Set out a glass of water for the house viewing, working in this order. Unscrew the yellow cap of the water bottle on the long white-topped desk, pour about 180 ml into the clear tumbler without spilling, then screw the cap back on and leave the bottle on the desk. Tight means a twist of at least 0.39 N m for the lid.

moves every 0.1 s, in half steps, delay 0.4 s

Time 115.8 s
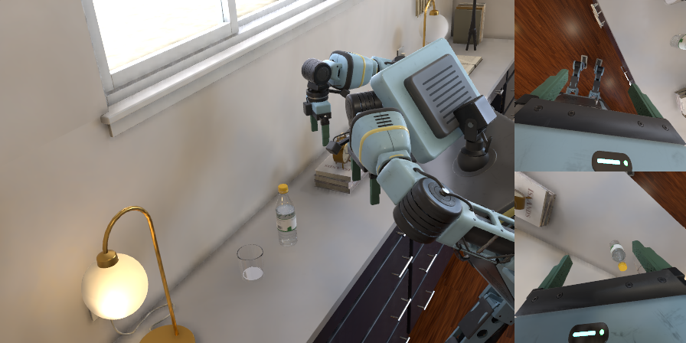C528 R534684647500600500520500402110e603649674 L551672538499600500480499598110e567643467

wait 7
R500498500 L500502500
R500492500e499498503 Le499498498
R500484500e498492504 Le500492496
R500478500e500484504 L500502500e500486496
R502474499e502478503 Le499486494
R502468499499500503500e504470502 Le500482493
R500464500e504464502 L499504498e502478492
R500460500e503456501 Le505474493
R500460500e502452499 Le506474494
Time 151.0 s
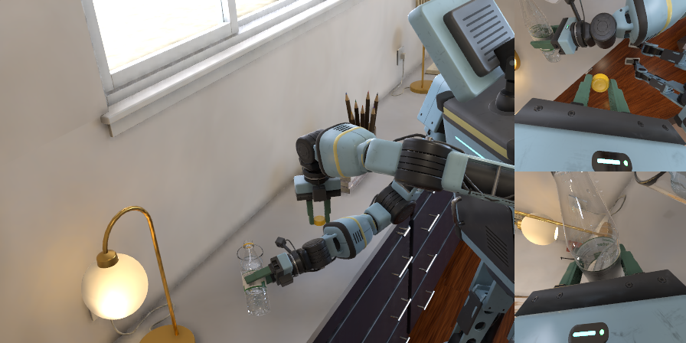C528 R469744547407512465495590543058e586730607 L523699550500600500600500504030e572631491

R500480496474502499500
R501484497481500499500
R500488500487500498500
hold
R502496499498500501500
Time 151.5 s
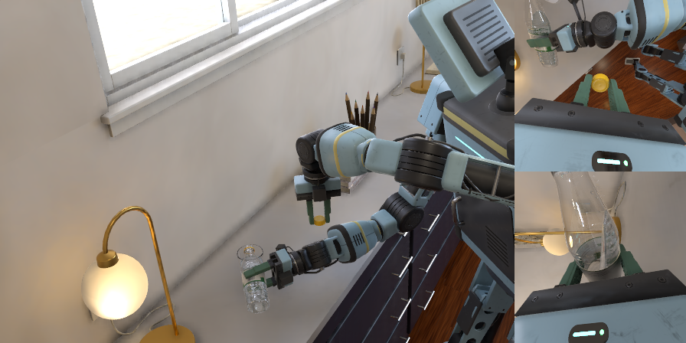C528 R469741547407505463498598518058e590732600 L523699550500600500600500504030e572631491

hold
hold
hold
hold
hold
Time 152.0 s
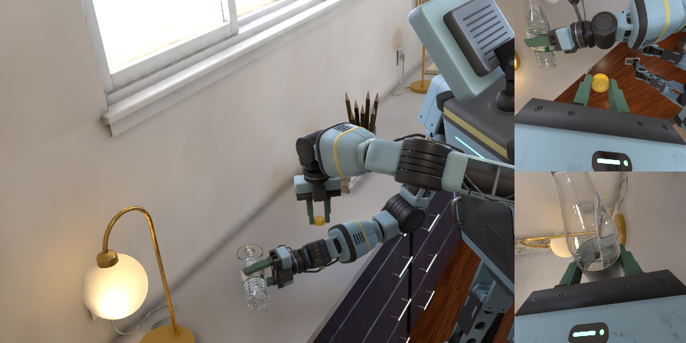C528 R469739547407503463499599512058e590732600 L523699550500600500600500504030e572631491

hold
hold
hold
hold
R500498500497500499500
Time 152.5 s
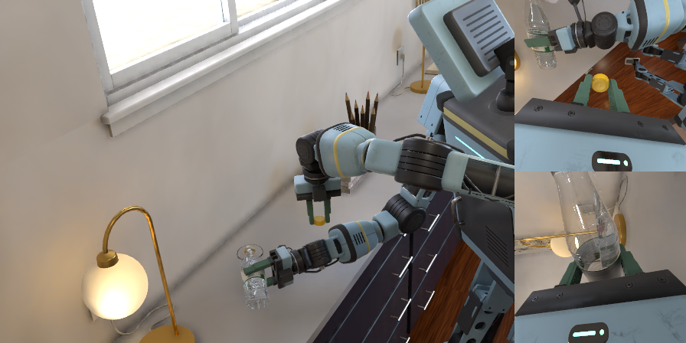C528 R469739547407503463499599512058e590732600 L523699550500600500600500504030e572631491

R500494500493500500500
R500488500487500498500
R500484500485500497500
R498484501486500499500
R498486501488500500500
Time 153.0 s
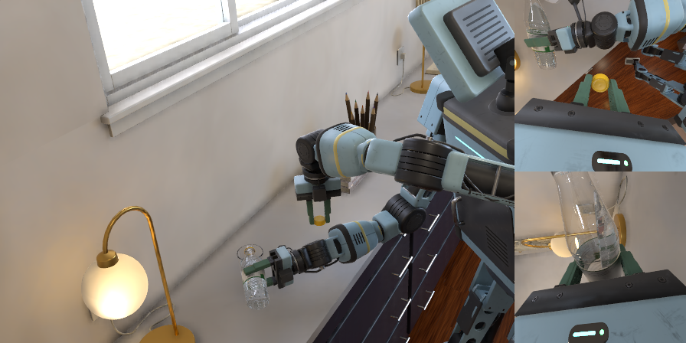C528 R469739547407503463499600510058e590732600 L523699550500600500600500504030e572631491

R500492500493500500500
hold
R501498502
hold
hold
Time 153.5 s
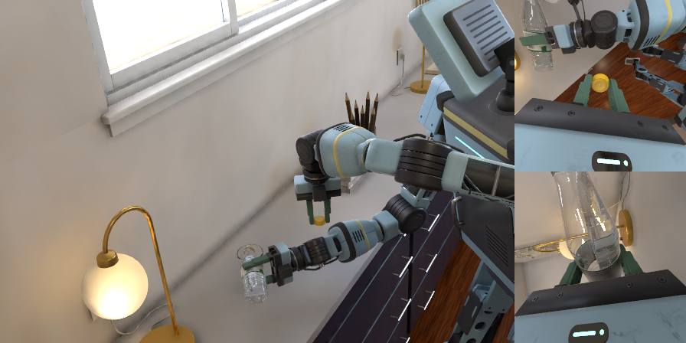C528 R469736547407500462501600498058e591732600 L523699550500600500600500504030e572631491

hold
R500500500
R500510500510500501500
R502520499523500503500
R500526500530500504500
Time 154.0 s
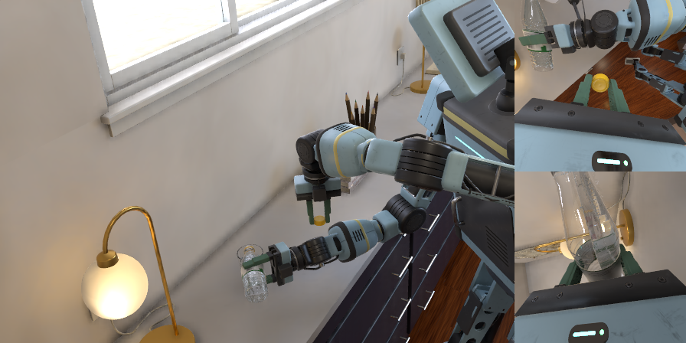C528 R469735547407500462501600498058e591732600 L523699550500600500600500504030e572631491

R501530502534500503500
R501526502537500504500
R500520504537500504500
R500512504537498504500
R500506507536498502500e474484543
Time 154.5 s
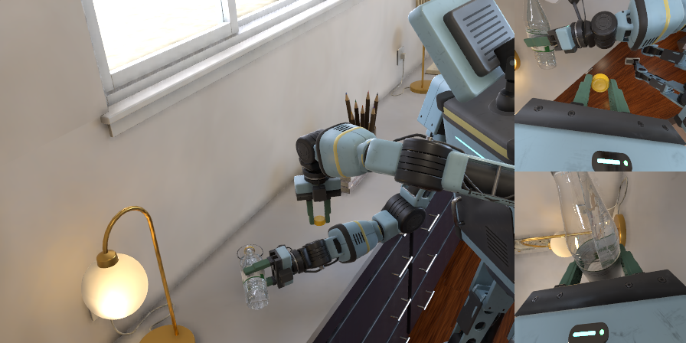C528 R469741547407505463498598519058e590732601 L523699550500600500600500504030e572631491

R500498507536500502500e470482545
R500496507537500504500
R501496509537498504500
R499488510535498505500
R500488512534500503500e474476531
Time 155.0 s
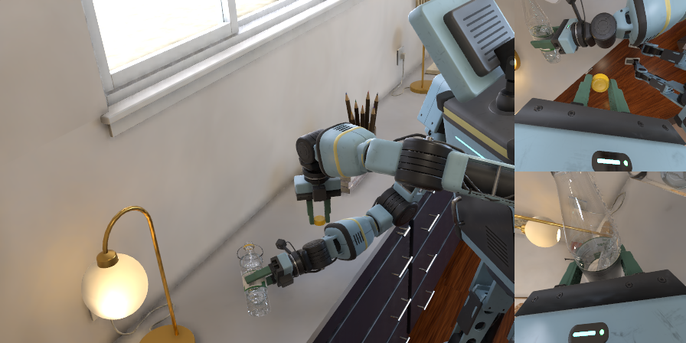C528 R469744548407514467494585553058e584729610 L523698550500600500600500504030e572631491

R506488510536500502500
R518488508537500504500
R534488503537500504500
R557484499536502502500
R574480497534502503500e514502529
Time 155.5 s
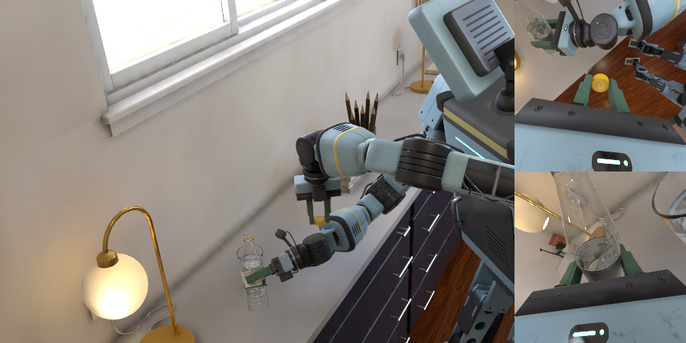C528 R470742551406522474491558581058e578723618 L523698550500600500600500504030e572631491

R591482494534502503500e521506525
R601480491532502503500e528512516
R606480488529504502500e532516507
R603482487527504503500e530518499
R590482488525504504500e527518494
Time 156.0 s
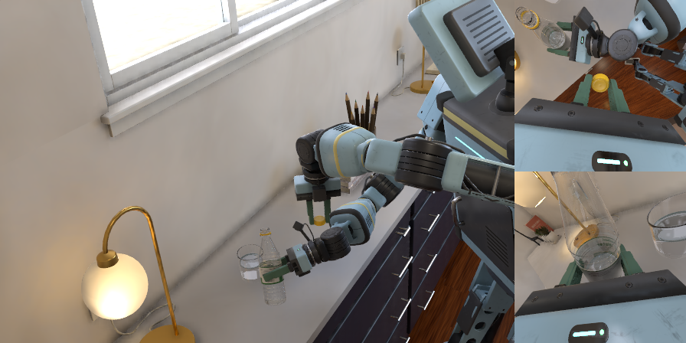C528 R486738551405526483491530595058e581723626 L523699550500600500600500504030e572631491

R576484491520502502500e523516492
R556488493514502501500e517512493
R538492494510502501500e511508491
R519494496
hold
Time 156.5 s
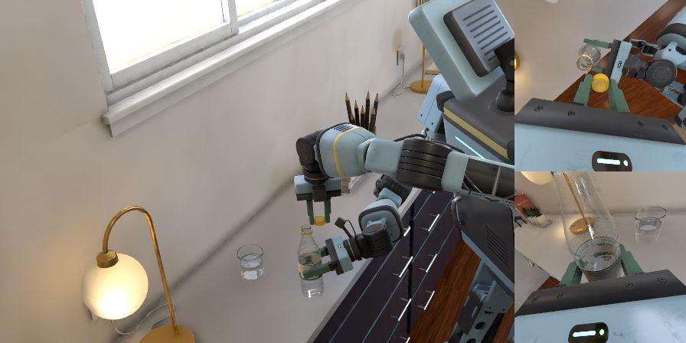C528 R513734548404527492493504600058e588727627 L523699550500600500600500504030e572631491

hold
hold
L501504502
L504508502
L504512502
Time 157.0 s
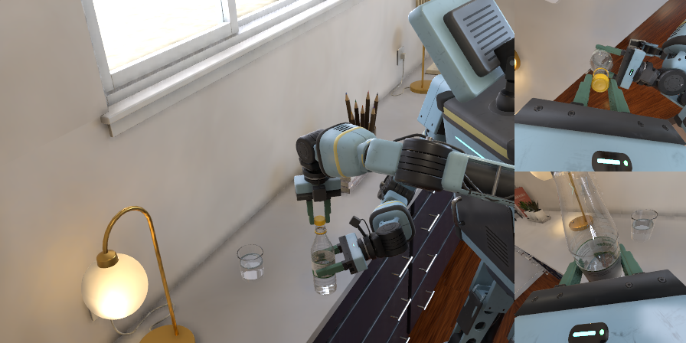C528 R517733548404527494494501600058e590728626 L523699550500600500600500504030e572631491

L501514502
L500516500
L500514500
L500512500
L500512500
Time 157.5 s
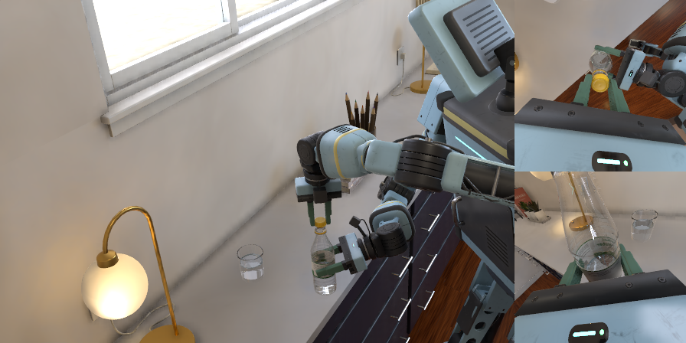C528 R517733548404527494494501600058e590728626 L524701550500600500600500504030e571632491

L502512499
L502510499499500498500
hold
hold
L503502501
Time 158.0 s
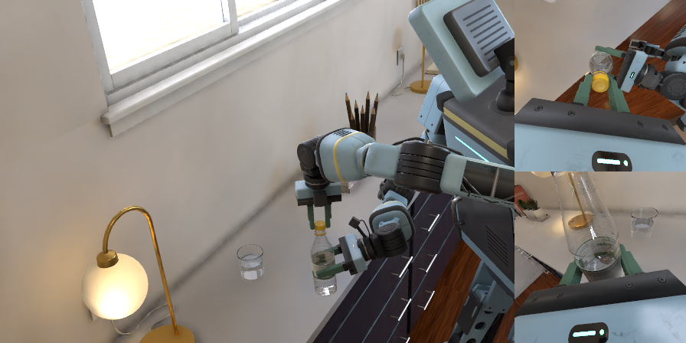C528 R517734548404528494494500600058e590728626 L523703550499600500600501505030e571633491

L503494501
L503488501
L502484499
R501504502502500499500 L500484500
L500488500
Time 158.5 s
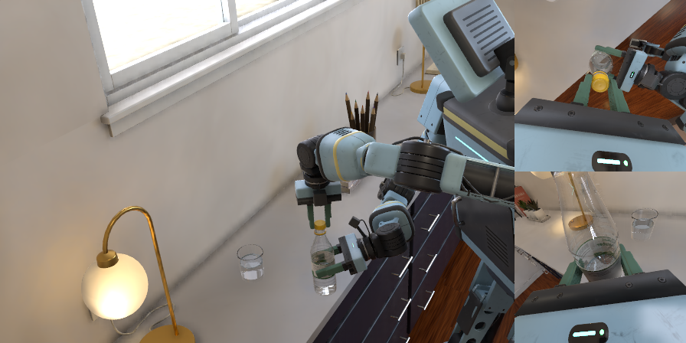C528 R517733548404527494494501600058e590728626 L523702550500600500600500505030e571633492

hold
hold
hold
L497502499
L497508499
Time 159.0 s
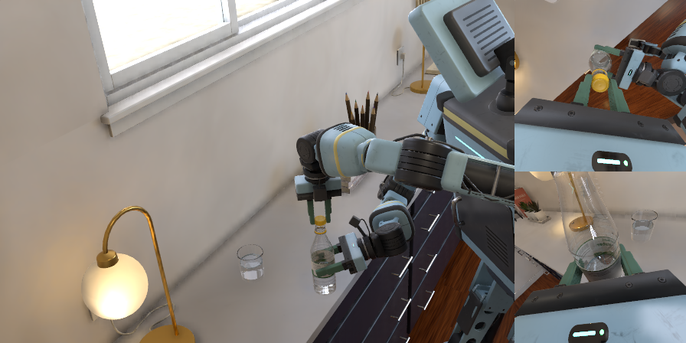C528 R517733548404526494494501600058e590728626 L523699550500600500600500504030e572632492

L500512500
L500514500
L500512500
L500512500
L500512500
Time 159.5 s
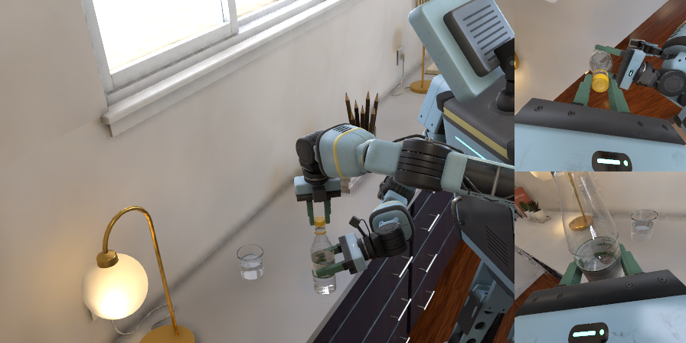C528 R517733548404527494494500600058e590728626 L523700550500600500600500505030e571632492

L500510500
hold
hold
hold
L500502500498520501500
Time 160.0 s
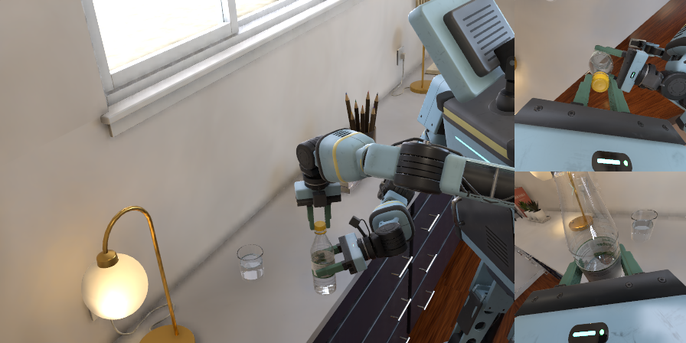C528 R517733548404527494494501600058e590728626 L523703550500600500600500505030e571634492

L500502500498542501500
R502498499503500501500 L500502500500568500500
L502502499500590500500
L500502500498600501500
L500502500498602501500
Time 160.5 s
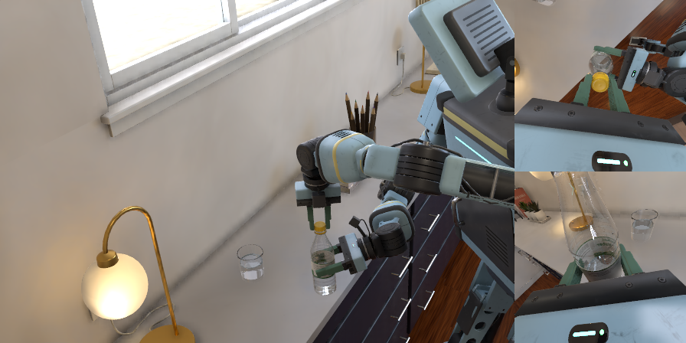C528 R517733548404526494494501600058e590728626 L523704550500600500599500489030e571635491

L500502500497602499500
L499502498498600501500
L499502498498600501500
L499504498498600501500
L500504500497600502500
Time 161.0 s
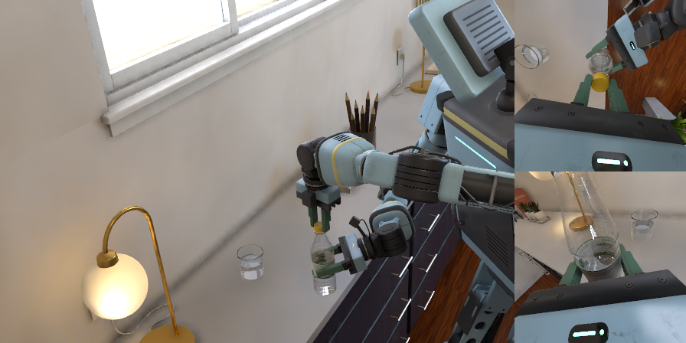C528 R517733548404527494494502600058e590728626 L523703550500600501553500415030e570638489

L500502500497602502500
L500502500498602501500
L497504499498600501500
L498504501497600502500
L498502501498602504500
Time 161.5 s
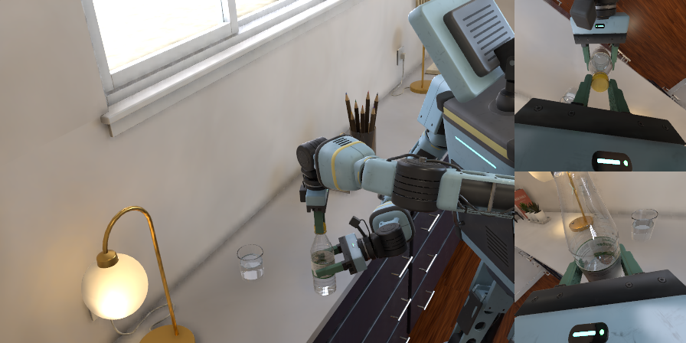C528 R517733548404526494494502600058e590728626 L523704550501600501461501408030e569642488

L500504500499602503500
L498504501499600503500
L498504501499600503500e499500503
L498504501499602503500
L499502503499602503500
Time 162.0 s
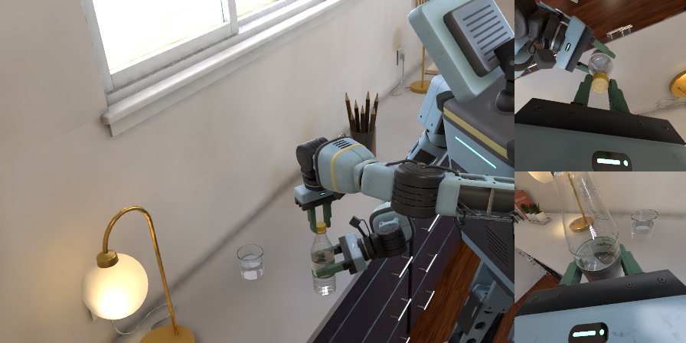C528 R517733548403525494494502600058e590728626 L523704550501600501402502479030e568645488

L499502503499600503500
L499504503499602503500
L499504503501598502500
L499504503501584502500
L499502503501568502500
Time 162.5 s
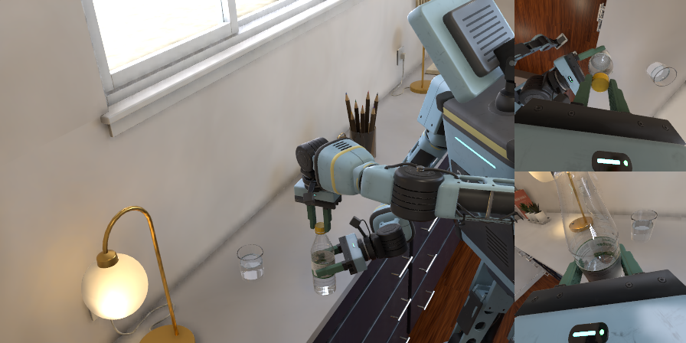C528 R517733548403525494494501600058e590728626 L523704550501600500426501567030e568646488

L501502502499554503500
L501502502499544503500
L501504502501530502500
hold
hold
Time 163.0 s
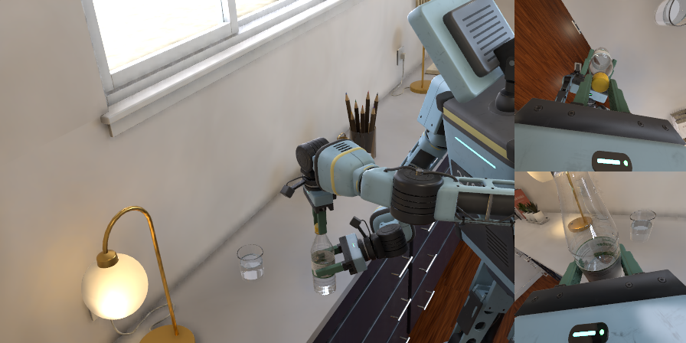C528 R517733548403526496496501600058e590729625 L523704550500600499491501600030e568647488

hold
L502502503500504500516
hold
hold
hold
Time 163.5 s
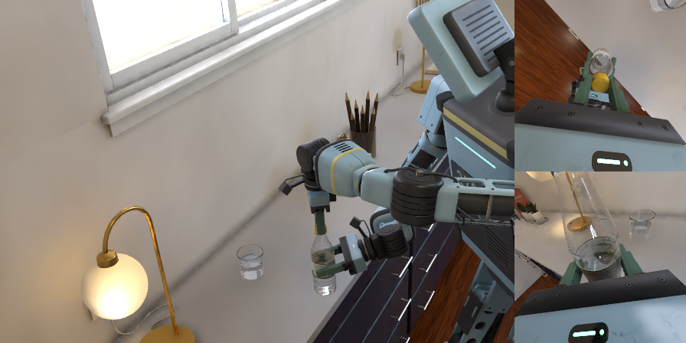C528 R517733548404526496496500600058e590729625 L523704550500600500499500600030e568647487

L500498500501502502509
R500500500 L499494498
L500484500500500500500
L501472502
R497500511500502500500 L501458502
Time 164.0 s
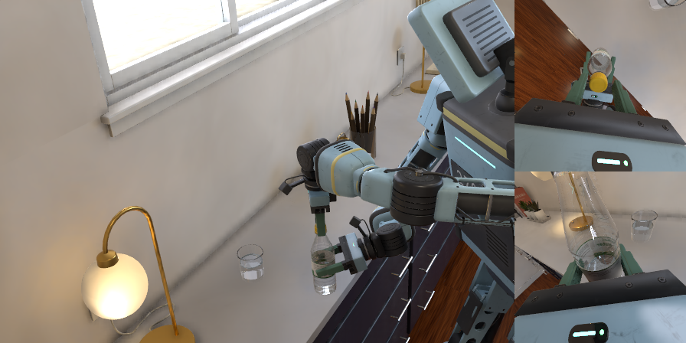C528 R517733548404526494494500600058e590728626 L523704550500600500501500600055e568648487

R492500530500506500500 L500444500
R486498552500512500500 L500434500
R481498571500518500500e503488533 L500432500
R477500585501520502500e502484540 L500442500
R473498598501522502500e506482543 L500460500
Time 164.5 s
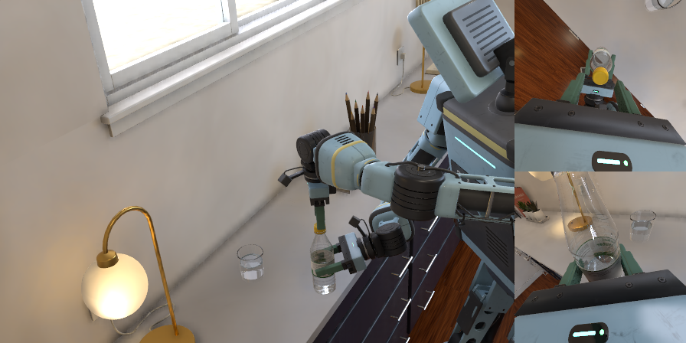C528 R516733550404526496496500600058e590728627 L523695550500600500501500600055e568643488

R472500604500524500500e507482544 L500480500
R472498604500526500500e505482541 L500492500
R473498606500526500500e506480538
R472498604500524500500e506480538
R474498603501524502500e504478535
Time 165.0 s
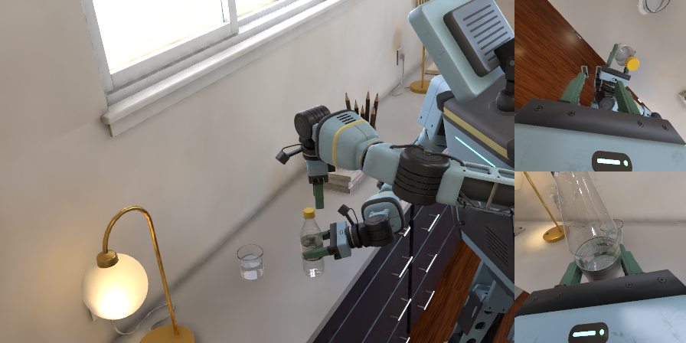C528 R508733577405526517517500598058e592724638 L523682550500600500501500600055e570636490

R475500605503526501500e502480531
R474498603500526500500e503478529
R475508602500524500500e503482526
R478516591501520502500e505486520
R484534572500514500500e505494513
